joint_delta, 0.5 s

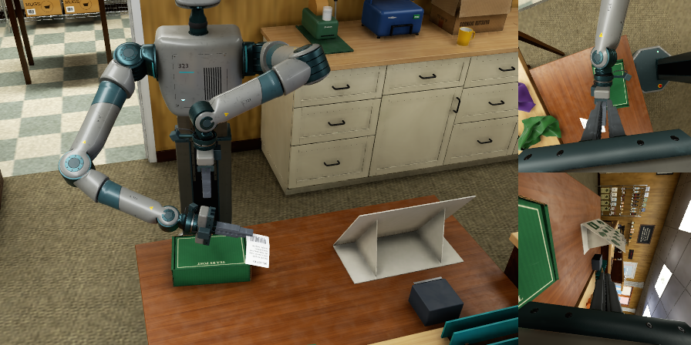R joints 57 27 -91 90 -2 13 -27, 601 127 196, 18 97 -16, 10 14 99, 0. L joints 113 13 -113 99 110 -70 -14, 573 0 351, 0 0 -100, -100 2 0, 12. Torso joints 827. Base. Camera 1879 -12 1339, -81 11 -58, 11 99 2

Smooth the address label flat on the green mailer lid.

R415678523611500600478500 L419481442497415574543500 B500500500
